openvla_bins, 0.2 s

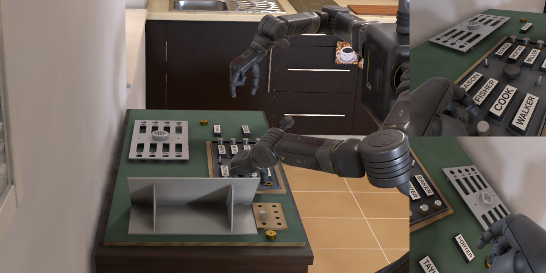R 122 -141 2162, -3 93 36, -89 14 -43, 35, tips 15 12 125, 15 81 126, 6 44 74, -10 40 66, -21 39 59. L 130 111 1804, 24 64 73, 81 27 -51, 24, tips 15 -19 124, 15 -74 125, 7 -43 73, -10 -41 63, -22 -39 57. Base. Camera 804, 3 -93 -37

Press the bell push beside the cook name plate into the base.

128 128 128 128 128 128 92 128 128 128 128 128 128 128 128 128 128 128 128 128 128 128 130 119 123 128 128 128 65 128 128 128 128 128 128 128 128 128 128 128 128 128 128 129 128 128 128
